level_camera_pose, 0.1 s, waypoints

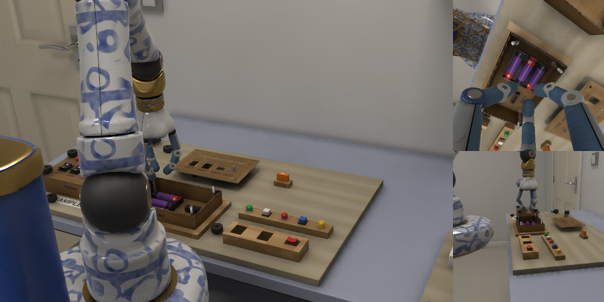R -197 647 1257, 0 100 0, 48 0 88, 24, tips 0 -26 146, 15 9 147, -14 8 147. Base. Camera 766, -3 44 90, 100 7 0
R451662564500600500548500588024t500500500i500500500m500500500 B500500500

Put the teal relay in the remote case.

R450662565499600501549500587024t500499501 B500539500
